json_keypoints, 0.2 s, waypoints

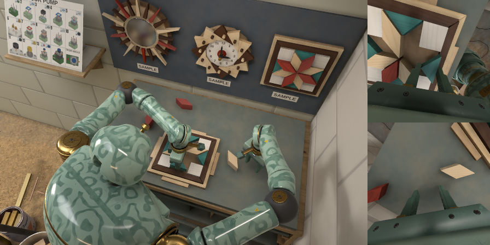R 578 -182 112, 0 0 -100, 16 99 0, 47. L 385 51 89, 0 0 -100, -90 -44 0, 37. Base. Camera -41 -374 1136, 45 42 -79, 70 -72 1
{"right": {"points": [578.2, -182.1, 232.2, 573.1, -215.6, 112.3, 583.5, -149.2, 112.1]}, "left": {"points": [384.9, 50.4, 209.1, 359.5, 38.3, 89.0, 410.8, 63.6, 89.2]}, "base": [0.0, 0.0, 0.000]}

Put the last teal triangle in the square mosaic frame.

{"right": {"points": [578.2, -182.1, 232.3, 573.1, -215.6, 112.4, 583.6, -149.2, 112.2]}, "left": {"points": [386.1, 50.4, 204.9, 376.7, 46.3, 84.8, 395.9, 55.8, 84.9]}, "base": [-0.1, 0.0, 0.000]}
